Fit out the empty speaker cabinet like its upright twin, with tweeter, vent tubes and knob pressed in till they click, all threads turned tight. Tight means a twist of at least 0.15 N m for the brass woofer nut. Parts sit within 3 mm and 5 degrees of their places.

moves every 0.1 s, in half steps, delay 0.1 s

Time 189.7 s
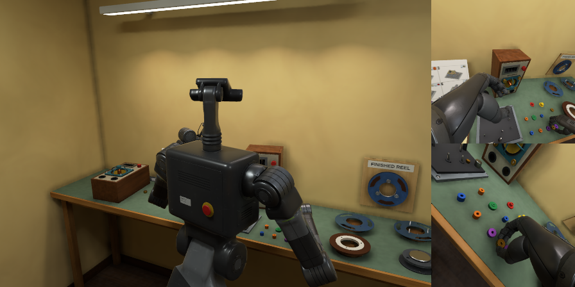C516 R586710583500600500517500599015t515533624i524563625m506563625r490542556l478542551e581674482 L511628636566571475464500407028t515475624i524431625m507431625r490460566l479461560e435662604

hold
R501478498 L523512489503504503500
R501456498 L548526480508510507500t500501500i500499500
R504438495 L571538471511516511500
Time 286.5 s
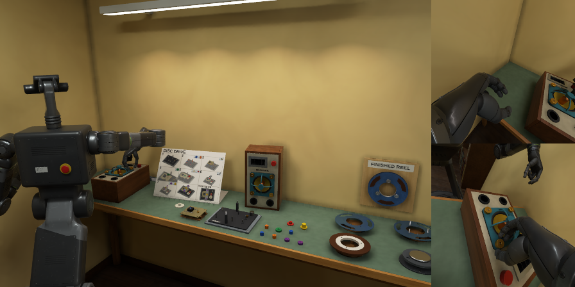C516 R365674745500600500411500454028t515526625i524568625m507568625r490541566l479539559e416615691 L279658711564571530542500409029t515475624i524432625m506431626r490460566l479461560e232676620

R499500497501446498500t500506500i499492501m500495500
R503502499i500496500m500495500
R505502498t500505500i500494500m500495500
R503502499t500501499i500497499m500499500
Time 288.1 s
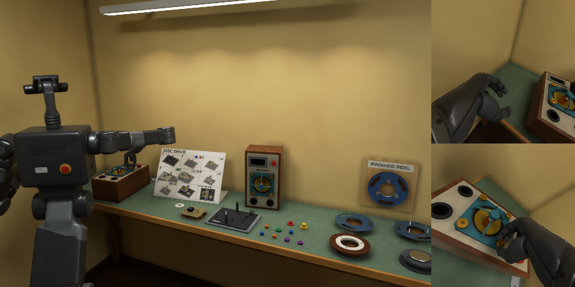C516 R365675745501600500413501549014t515533624i524562626m506563625r490540558l479541553e435608677 L279658711564571530542500409029t515475624i524432625m506431626r490460566l479461560e232676620

R501498498500564500500
R499498497500562500500r500501499l500501499
R499498497500564500500e496498505
R499498497500572500500
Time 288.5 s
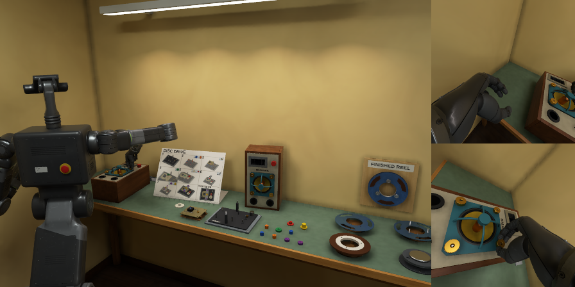C516 R364675744500600500444500583014t514533624i524562626m506563625r490541557l478541552e436604676 L279658711564571530542500409029t515475624i524432625m506431626r490460566l479461560e232676620

R500498500500586500500r499501499
R500498500500596500500
R500498500500606500500e443516549
R500498500500612500500
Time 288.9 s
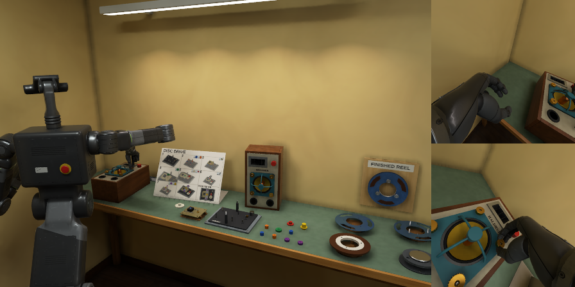C516 R364675744500600499500501600014t515533624i524562626m506563625r490542556l478542551e431607681 L279658711564571530542500409029t515475624i524432625m506431626r490460566l479461560e232676620

R500498500500614500500e416514558
R500498500500598500500
R501496498501556498500
hold
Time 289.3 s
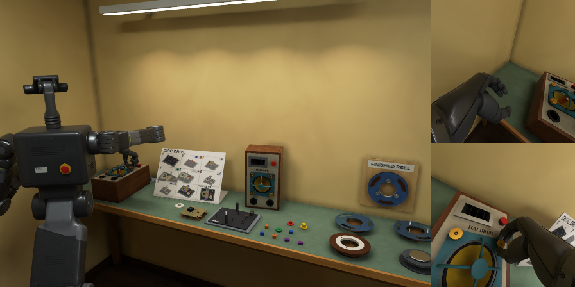C516 R364675745499600500574500567014t514533624i524561625m506563625r490543556l478542551e414611692 L279659711564571530542500409029t515475624i524432625m506431626r490460566l479461560e232676620

hold
R501498498500500500500
R501498498
R501496498t502508498i499495499m500496499
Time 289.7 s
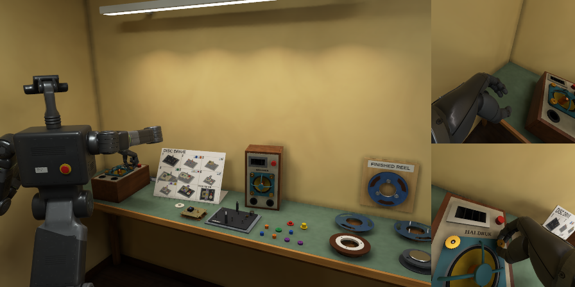C516 R364675745500600500576500565014t514533624i524561625m506563625r490543556l478542551e414611693 L279658711564571530542500409029t515475624i524432625m506431626r490460566l479461560e232676620

R501494498t500501500i500499500m500499500
R501492498500494500500t500499500i500501500m500501500
R501492498500480500500t500499500i500502500m500501500
R501492498500456500500t500498499m500502499
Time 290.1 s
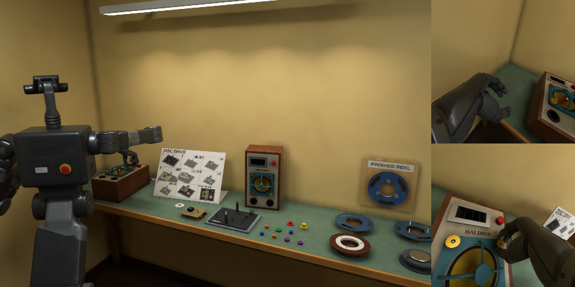C516 R364675745500600500574500568017t514531624i524562626m506564625r490543556l478542551e414611692 L279658711564571530542500409029t515475624i524432625m506431626r490460566l479461560e232676620

R501496496500426500500t500498500i500503500m500503500
R503498497500402500500t500495500i500505500m500505500r500499502l500499502e571478452
R503498497500390500500t501496500m500503500r500499504l500499503
R501496498502394501500t501497500r501497505l501498505
